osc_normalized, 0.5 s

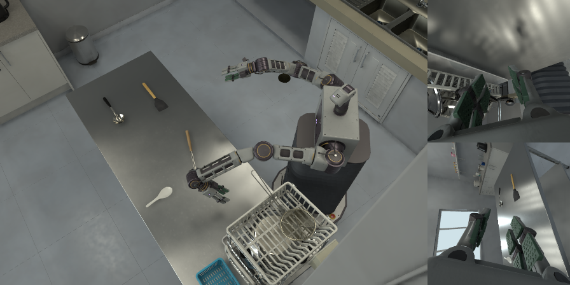R 678 -262 368, 92 12 -37, -38 11 -92, 44. L 587 433 138, -70 0 -71, 19 -97 -18, 50. Camera 411 1201 2026, 13 -50 -85, -98 -17 -5

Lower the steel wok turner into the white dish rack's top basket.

[0.000, 0.000, 0.000, 0.000, 0.000, 0.000, 0.21, 0.159, -0.295, -0.027, -0.061, -0.107, 0.514, 0.10]
